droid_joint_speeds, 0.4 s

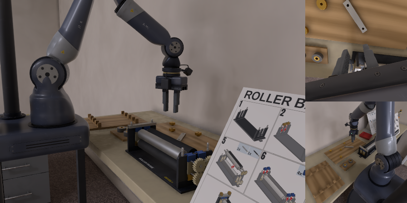R joints 19 33 95 -1 52 -43, 455 -137 136, -1 -1 -100, 41 -91 0, 32. Torso joints 496. Base. Camera -94 -979 337, 48 86 -17, 87 -49 0

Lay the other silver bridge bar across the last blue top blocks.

[-0.11, 0.43, -0.35, 0.01, -0.09, -0.52, 0.71, 0.000, 0.000, 0.000, 0.000]
